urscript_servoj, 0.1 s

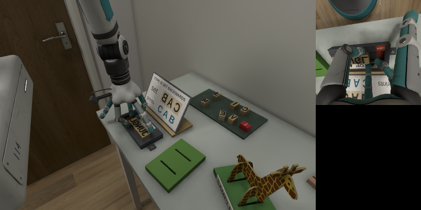R joints -39 44 122 -17 16 21, 381 238 38, 3 -8 -100, 82 58 -3, 38, tips 0 -27 147, 106 -35 135, 15 20 145, -17 23 146, -103 -33 137. Torso joints 832. Base. Camera 267 -270 482, 31 73 -61, 89 -45 -7
servoj([-0.6851, 0.7741, 2.1375, -0.3048, 0.2708, 0.3646])
rq_move(194)
set_thumb([0.000, -0.027, 0.147])
set_index([0.106, -0.035, 0.135])
set_middle([0.015, 0.020, 0.145])
set_ring([-0.017, 0.023, 0.146])
set_little([-0.103, -0.033, 0.137])
set_torso([0.832])
set_base([0.000, 0.000, 0.0000])

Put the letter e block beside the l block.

servoj([-0.6865, 0.7559, 2.1476, -0.2962, 0.2788, 0.3570])
rq_move(192)
set_thumb([0.000, -0.028, 0.147])
set_index([0.112, -0.037, 0.129])
set_middle([0.016, 0.021, 0.146])
set_ring([-0.017, 0.022, 0.146])
set_little([-0.111, -0.036, 0.130])
